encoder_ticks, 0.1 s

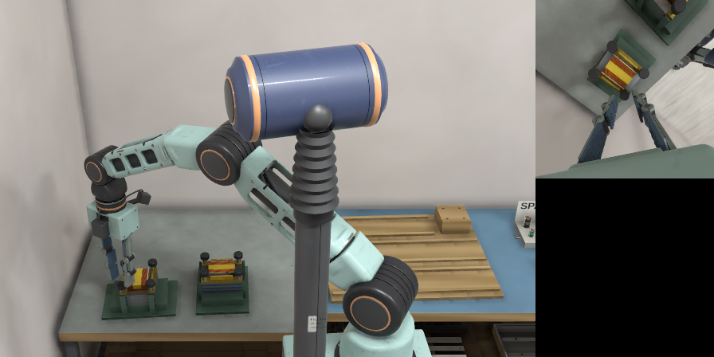R joints -60 50 -8 69 8 62 86, 383 508 116, -1 0 -100, -58 -82 0, 34. Torso joints 347. Base. Camera -963 244 1170, 85 -4 -52, -6 -100 -1
1368,2612,1953,2830,2134,2758,3027,34,347,0,0,2048

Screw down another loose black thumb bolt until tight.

1412,2595,2024,2849,2071,2753,2735,34,347,0,0,2048
